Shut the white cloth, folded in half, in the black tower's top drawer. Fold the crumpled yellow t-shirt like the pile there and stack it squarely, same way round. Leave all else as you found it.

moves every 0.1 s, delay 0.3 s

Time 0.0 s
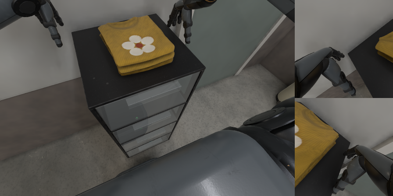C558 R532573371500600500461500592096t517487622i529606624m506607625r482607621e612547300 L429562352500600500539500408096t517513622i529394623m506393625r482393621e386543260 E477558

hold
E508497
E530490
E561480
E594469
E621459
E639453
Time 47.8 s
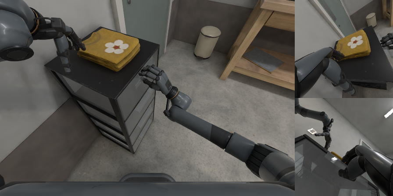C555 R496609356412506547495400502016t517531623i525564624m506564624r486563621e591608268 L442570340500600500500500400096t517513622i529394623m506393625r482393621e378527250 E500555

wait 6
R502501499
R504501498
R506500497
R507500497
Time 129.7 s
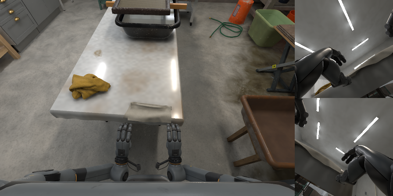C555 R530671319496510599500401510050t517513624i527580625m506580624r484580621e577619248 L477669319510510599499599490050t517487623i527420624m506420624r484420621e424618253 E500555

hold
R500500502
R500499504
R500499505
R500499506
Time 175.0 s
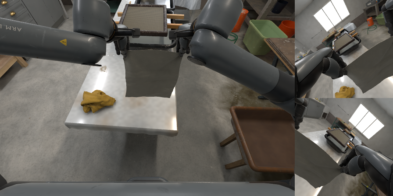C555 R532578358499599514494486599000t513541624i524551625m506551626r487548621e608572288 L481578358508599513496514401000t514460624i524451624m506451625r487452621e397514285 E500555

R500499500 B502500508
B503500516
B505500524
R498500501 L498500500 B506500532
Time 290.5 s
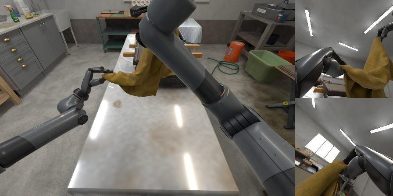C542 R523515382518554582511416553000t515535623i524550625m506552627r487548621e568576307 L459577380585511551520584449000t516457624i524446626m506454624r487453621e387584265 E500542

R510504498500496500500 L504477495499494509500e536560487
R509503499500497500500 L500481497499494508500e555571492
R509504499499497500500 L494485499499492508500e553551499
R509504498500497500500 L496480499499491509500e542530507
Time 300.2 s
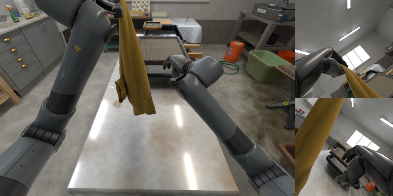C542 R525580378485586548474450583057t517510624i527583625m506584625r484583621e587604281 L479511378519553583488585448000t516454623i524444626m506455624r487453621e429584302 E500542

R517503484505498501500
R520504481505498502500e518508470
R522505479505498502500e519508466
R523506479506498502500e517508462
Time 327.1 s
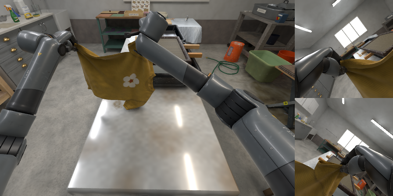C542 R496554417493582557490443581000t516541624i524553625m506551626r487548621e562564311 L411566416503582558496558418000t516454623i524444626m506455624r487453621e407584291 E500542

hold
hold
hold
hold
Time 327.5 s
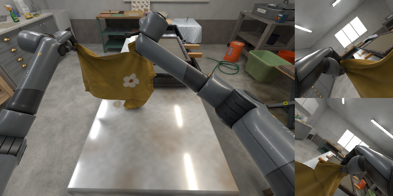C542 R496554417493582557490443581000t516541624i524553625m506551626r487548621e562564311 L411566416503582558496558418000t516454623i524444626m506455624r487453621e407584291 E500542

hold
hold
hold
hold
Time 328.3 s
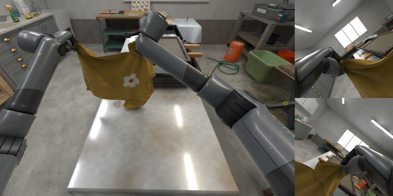C542 R496554417493582557490443581000t516541624i524553625m506551626r487548621e562564311 L411566416504582558496558419000t516454623i524444626m506455624r487453621e407584291 E500542

hold
hold
hold
hold
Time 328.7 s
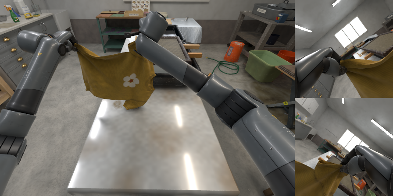C542 R496554417493582557490443581000t516541624i524553625m506551626r487548621e562564311 L411566416503582558496558418000t516454623i524444626m506455624r487453621e407584291 E500542

hold
hold
hold
hold
hold
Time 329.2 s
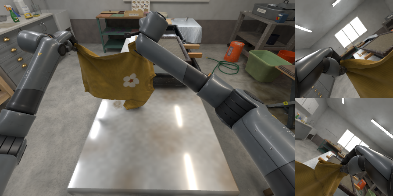C542 R496554417493582557490443581000t516541624i524553625m506551626r487548621e562564311 L411566416503582558496558418000t516454623i524444626m506455624r487453621e407584291 E500542

hold
hold
hold
hold
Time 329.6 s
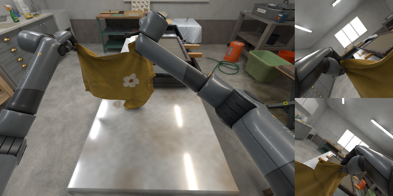C542 R496554417493582557490443581000t516541624i524553625m506551626r487548621e562564311 L411566416503582558496558418000t516454623i524444626m506455624r487453621e407584291 E500542

hold
R499497501501500500500 L499499501
R498494502 L498498502
R496490503502499500500 L497497503501499500500
R495488504503499500500 L496496504502499500500
R494486505503500501500 L496495505503499500500
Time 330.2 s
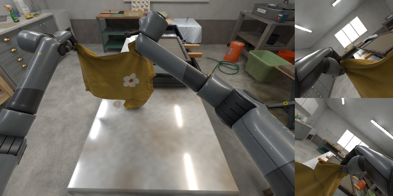C542 R496553418493581558490442581000t516541624i524553625m506551626r487548621e561564311 L410566417504582558496558418000t516454623i524444626m506455624r487453621e407583291 E500542

R493484506504500501500 L495494506503499500500
R493482506504500500500 L495494507502499500500
R494483506504500500500 L495494506502499501500
R493483506504499501500 L495494506503499501500
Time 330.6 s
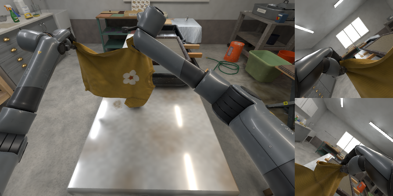C542 R493547420492579561490438578000t516541624i524553625m506551626r487548621e558561312 L408564419503580561497561421000t516454623i524444626m506455624r487453621e408582292 E500542

R494484506504499501500 L494494506503499500500
R494483506504500501500 L494494506503499500500
R493484506504500500500 L495495506503498500500
R493485505503500500500 L496495506
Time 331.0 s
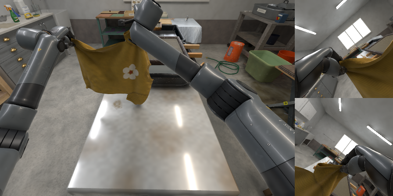C542 R490540423491575566490434574000t516541624i524553625m506551626r487548621e554556312 L406561422501577563498563423000t516454623i524444626m506455624r487453621e409580294 E500542

R495487504503500500500 L496495505502499500500
R496489503 L496496503
R498492502502500500500 L498497502
R499496501 L499498501501500500500
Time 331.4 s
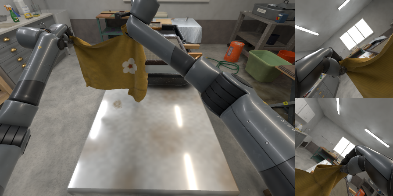C542 R487533426491572569490430571000t516541624i524553625m506551626r487548621e549552312 L404559425500575566499566425000t516454623i524444626m506455624r487453621e410578295 E500542

hold
L500500500
hold
hold
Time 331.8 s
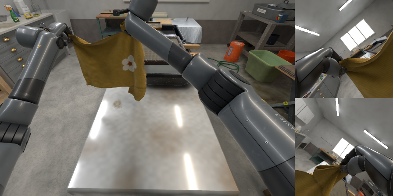C542 R487531427491571570490429570000t516541624i524553625m506551626r487548621e547551312 L403559426500574567499567426000t516454623i524444626m506455624r487453621e410578296 E500542

hold
hold
hold
hold
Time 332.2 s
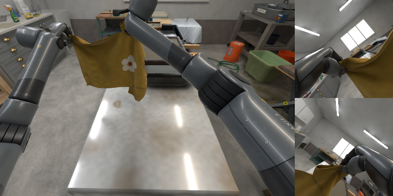C542 R487531427491571570490429570000t516541624i524553625m506551626r487548621e547551312 L403559426500574567499567426000t516454623i524444626m506455624r487453621e410578296 E500542

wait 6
R501503496 L501501496
R502507493 L501503492
R504511489e516512501 L501504489
R505513486e520514500 L502506486
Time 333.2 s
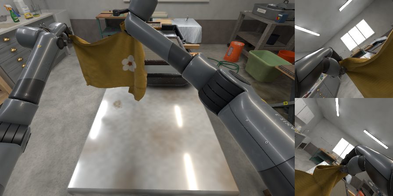C542 R487531426491571570490429570000t516541624i524553625m506551626r487548621e547551312 L403559426500574567499567426000t516454623i524444626m506455624r487453621e410578296 E500542

R504517483500499501500 L503508482
R504519481 L503509480
R504519480 L502510480
R503518479 L502511480
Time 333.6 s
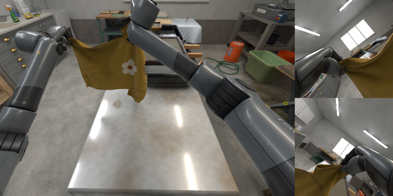C542 R488538420490570570490429570000t516541624i524553625m506551626r487548621e556559312 L404562419500574567499567426000t516454623i524444626m506455624r487453621e407584290 E500542

R503518479 L501512479e491515481
R503517478 L501512478e491515480
R503517478 L501513478500500499500e493515479
R502516477 L502514477
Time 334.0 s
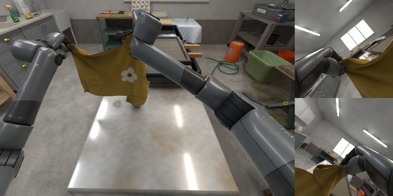C542 R490546411489570570490429570000t516541624i524553625m506551626r487548621e563568310 L405567410500574567499567426000t516454622i524444626m506455624r487453621e404591283 E500542

R502516477e513513494 L502515477
R502516476e512512494 L501515477
R501515476e510513493 L501515477
R501516477e509514492 L501516477
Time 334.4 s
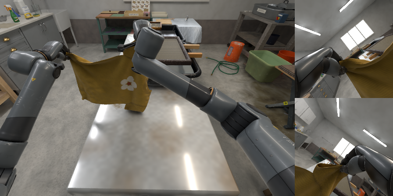C542 R491554401489570570490429570000t516541624i524553625m506551626r487548621e569575307 L406573400500574567500567426000t516454622i524444626m506455624r487453621e402598273 E500542

R501516477e509514492 L501517478
R501516477e508513492 L501517480
R501517478 L501517481
R501518479 L500516481
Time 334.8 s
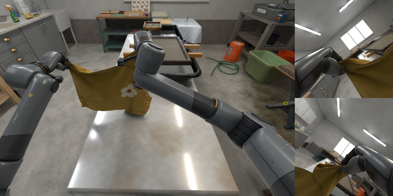C542 R491561391489570570490429570000t516541624i524553625m506551626r487548621e574581304 L406580390500574567500567426000t516454622i524444626m506455624r487453621e401604263 E500542

R500519479 L500517482
R500519479 L500518483
R500520480500501499500 L500518483
R500520481e506510491 L500519483
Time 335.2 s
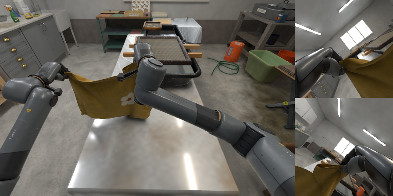C542 R492567382489570570490429570000t516541624i524553625m506551626r487548621e577586301 L406586383500574567500567426000t516454622i524444626m506455624r487453621e401608255 E500542

R500520481e507509491 L500519484
R500521481 L500519484
R500522481 L500519485
R499521481 L500520485
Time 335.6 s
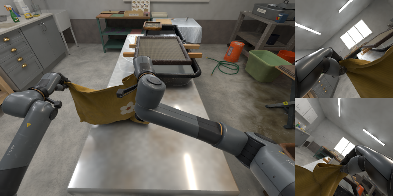C542 R492577373490570570491429570000t516541624i524553625m506551626r487548621e580593295 L406596375500574567500567426000t516454622i524444626m506455624r487453621e403613243 E500542

R499521481 L500519485
R499521481 L500520485
R499522481e506508489 L500520486
R500522482 L500519486
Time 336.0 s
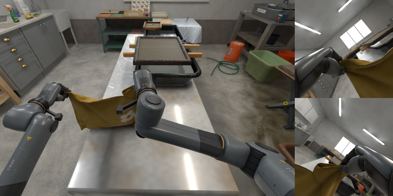C542 R492585365490570570491429570000t516541624i524553625m506551626r487548621e582597291 L406603369500574567500567426000t516454622i524444626m506455624r487453621e405615237 E500542

R500522482 L500519485
R499522481 L500519485
R499521481 L499519486
R499520481 L499519486
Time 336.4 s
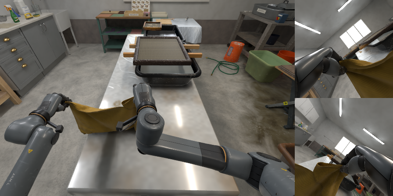C542 R491596356490570570491429570000t516541624i524553625m506551626r487548621e584603284 L406613362500574567499567426000t516454622i524444626m506455624r487453621e409616226 E500542

R500520481e505506490 L500519486
R500521480e505506491 L500518485
R500521480 L500517485
R499520480 L500516485
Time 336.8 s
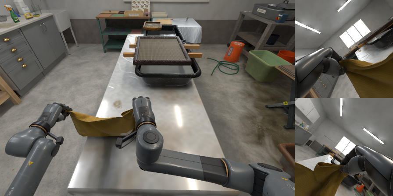C542 R491605347490570570491429570000t516541624i524553625m506551626r487548621e586606279 L406621356500574567499567426000t516454622i524444626m506455624r487453621e412616219 E500542

R499519480 L500517485
R499520480 L500517485
R500520480 L500517486
R500519480e503504490 L500516486
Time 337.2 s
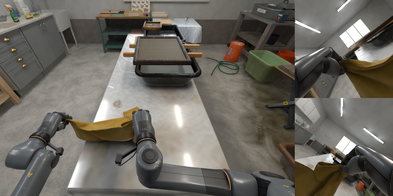C542 R491614339490570570491429570000t516541624i524553625m506551626r487548621e587609274 L406628349500574567499567426000t516454622i524444626m506455624r487453621e414616211 E500542

R500520480e502503491 L499516485
R499520479 L499517485
R499519479 L500516486
R499519479 L500516486
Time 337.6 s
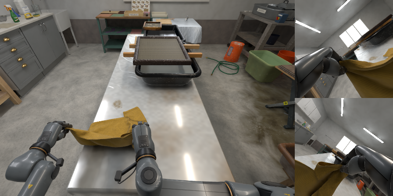C542 R491622330490570570491429570000t516541624i524553625m506551626r487548621e588612269 L406636342500574567499567426000t516454622i524444626m506455624r487453621e416614205 E500542

R500520479 L500516485500499499500
R500519479 L500516485
R500519480499500499500e500504492 L500515486500500500500
R499519479e499503493 L500515486
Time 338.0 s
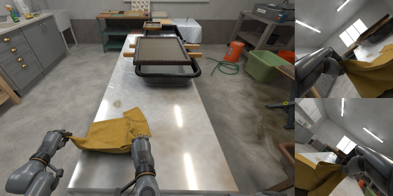C542 R491631320489570570491429570000t516541624i524553625m506551626r487548621e588615263 L406643336500574567500567426000t516454622i524444626m506455624r487453621e419613200 E500542

R499519479 L500516486
R500519479 L500515486
R500519479 L500514486
R499519478 L500514486
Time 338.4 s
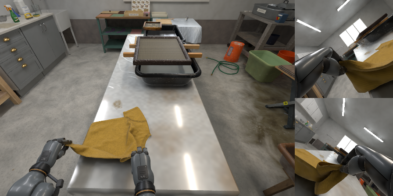C542 R491639311490571570490429570000t516541624i524553625m506551626r487548621e588616259 L406650330500574567500567426000t516454622i524444626m506455624r487453621e420611196 E500542

R499519479 L499515486
R499518479 L500515486
R500516481 L500513487
R500514483e497503495 L500511489
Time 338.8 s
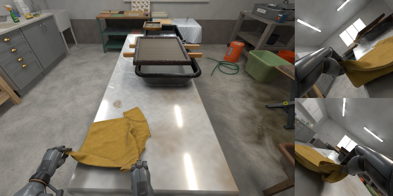C542 R490648302490571570490429570000t516541624i524553625m506551626r487548621e587619254 L406656324500574567500567426000t516454622i524444626m506455624r487453621e421609192 E500542

R500511487 L500508492
R500508491 L500506494
R500504495 L500504497
R500502498
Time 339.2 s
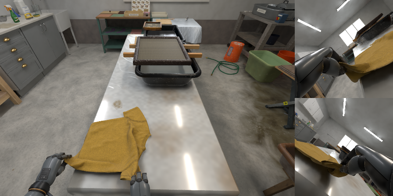C542 R490653295490571570490429570000t516541624i524553625m506551626r487548621e586620252 L406660319500574567500567426000t516454622i524444626m506455624r487453621e421608191 E500542

hold
hold
hold
E504505
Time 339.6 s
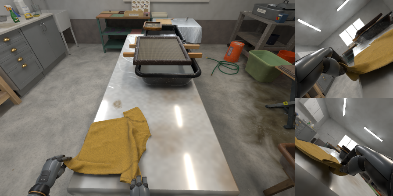C542 R490655293490571570490429570000t516541624i524553625m506551626r487548621e585620250 L406662318500574567500567426000t516454622i524444626m506455624r487453621e421607190 E500542

E519524
E538547
E548560
E541551
hold
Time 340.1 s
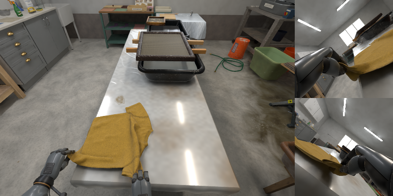C547 R494653295495571570495429571000t516541624i524553625m506551626r487548621e586619246 L412660325505574567495567426000t516454622i524444626m506455624r487453621e419606196 E504547

hold
hold
hold
hold
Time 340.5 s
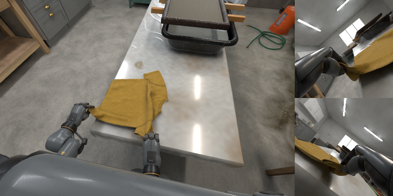C557 R504650297505571570505429571000t516541624i524553625m506551626r487548621e588615236 L426657339514574565485567427000t516454622i524444626m506455624r487453621e415602211 E512557

hold
R500499501 L500499500
R502496505500501500500 L501497503
R504492509499502499500 L502495506
R505488515499502499500 L504492510499501501500
R507484519499503499500 L505490512
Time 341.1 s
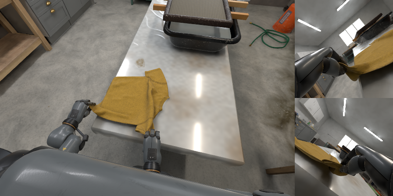C557 R504649298505571570506429571000t516541624i524553625m506551626r487548621e588615236 L427656340514574565484567427000t516454622i524444626m506455624r487453621e415603211 E512557

R508482523498504498500 L506487515499501500500
R509479525497505498500 L507484517498501500500
R509478526498505498500e499498512 L507483518498502501500
R510478526498504498500e499498514 L507484518
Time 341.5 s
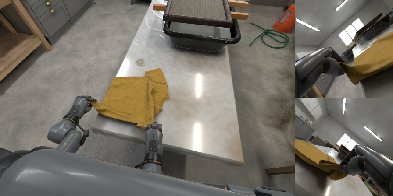C557 R507643306510572568507431572000t516541624i524553625m506551626r487548621e588615238 L429652345515575564483566427000t516454622i524444626m506455624r487453621e414604214 E512557

R510478526498505498500e498499513 L507484518499501500500
R510477526498505498500 L507483517498501501500
R509477526497505498500 L507482518498502501500
R509478525497505498500 L507483518
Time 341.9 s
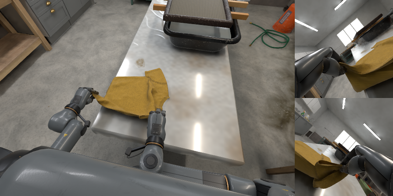C557 R512633318517575564511434574000t516541624i524553625m506551626r487548621e588614243 L432645353516577562481564425000t516454622i524444626m506455624r487453621e412606220 E512557

R509478525498505498500 L508482518499501500500
R509478525498504498500e494497517 L508481519499501501500
R509477525498504498500e494496519 L508481519499502501500
R509477524498505498500e492496518 L507482519498502500500
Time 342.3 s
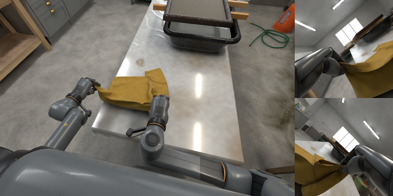C557 R516624329524577560514437576000t516541624i524553625m506551626r487548621e585614249 L435638361516579560479562424000t516454622i524444626m506455624r487453621e410608227 E512557

R509478524497505498500e490496518 L507481519498501500500
R509478524497505498500e490495519 L507481519499501501500
R509477523498505498500 L508480519499502501500
R509477523498505498500 L508480519
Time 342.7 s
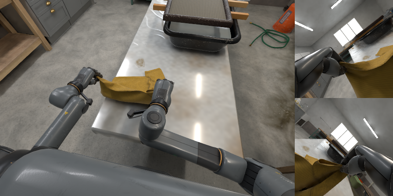C557 R520614340530578555518439577000t516541624i524553625m506551626r487548621e581612257 L438629370517580557477560423000t516454622i524444626m506455624r487453621e407608237 E512557

R509477523498504498500 L508480519498501500500
R508477523498504498500 L508480520498501501500
R508477523498504499500 L508480520499501501500
R509477523499503499500 L508479520499501500500
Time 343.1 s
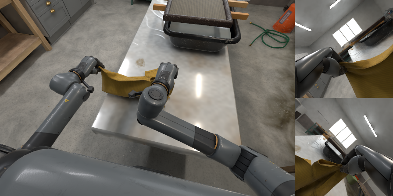C557 R524605350536579549521442578000t516542624i524553625m506551626r487548621e576609265 L442621378518581555475558423000t516454622i524444626m506455624r487453621e404607248 E512557

R509477522499501499500e498487518 L509478520499501500500
R509477521499501500500e499486518 L509478520
R509477521 L508478520499501501500
R508477521500501500500 L508477520
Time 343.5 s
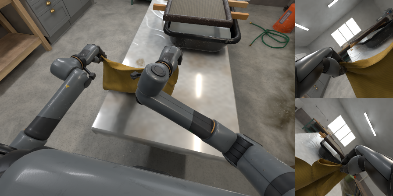C557 R528595360540580545524443579000t516542624i524553625m506551626r487548621e573604274 L445612387518582554474557422000t516454622i524444626m506455624r487453621e403605260 E512557

R508477521499501499500 L508477520
R508477521499501500500 L508477521
R508477521500501500500 L508476521499501501500
R508477521500501499500 L509476521
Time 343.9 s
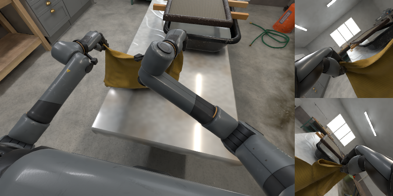C557 R531585369541580543525445579000t516542624i524553625m506551626r487548621e572599281 L449602396518583553473556421000t516454622i524444626m506455624r487453621e404602272 E512557

R508477521499501500500 L509476521
R508476520499501500500e498479516 L509476521499500500500
R508476520e504473518 L508474522
R508476520500501500500e505472517 L509474522500501501500
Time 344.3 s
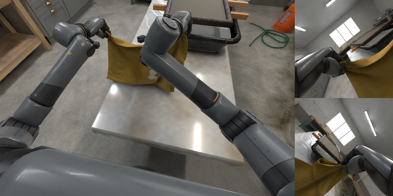C557 R535575379542581541526446580000t516542624i524553625m506551626r487548621e569592287 L453592405518584551472554421000t516454622i524444626m506455624r487453621e405597285 E512557

R509476520499502500500 L509474521500501501500
R508476519 L508473521
R507477519499501500500 L508473522499500500500
R507477519 L509473522499501500500
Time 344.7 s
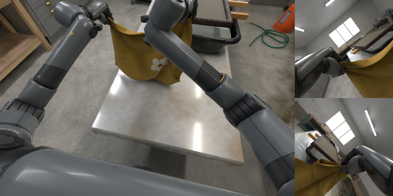C557 R538565388543581539528447580000t516542624i524553625m506551626r487548621e570580295 L456581415518585550471553421000t516453622i524444626m506455624r487453621e409590297 E512557

R507476519500501499500e500471511 L510473522
R507476518500501499500e502468511 L510473523500500501500
R508476518499501500500 L509472523499500501500
R508476518499501500500 L509471522
